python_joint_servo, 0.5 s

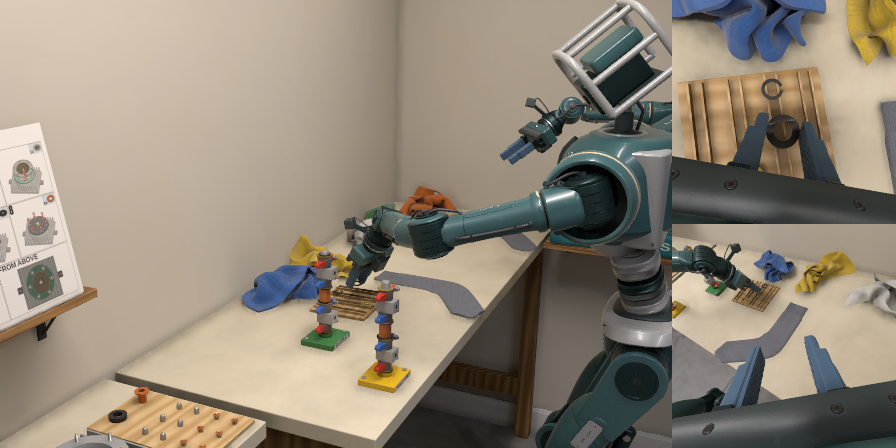R joints 68 117 -59 132 -47 42 -36, 358 -331 1146, 63 53 -57, 64 -76 -1, 43. L joints 73 19 -89 71 -124 56 42, 630 51 876, 48 -17 -86, -32 -95 1, 33. Torso joints 422. Base. Camera -210 1794 1605, 44 -85 -29, -89 -46 0
right.servo_j([1.181, 2.050, -1.036, 2.301, -0.813, 0.730, -0.620])
right.gripper.move(0.043)
left.servo_j([1.276, 0.329, -1.557, 1.237, -2.156, 0.975, 0.738])
left.gripper.move(0.033)
torso.move(0.422)
base.move(0.000, 0.000, 0.000)

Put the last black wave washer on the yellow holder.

left.servo_j([1.364, 0.689, -1.518, 1.629, -1.972, 1.012, 0.489])
left.gripper.move(0.030)
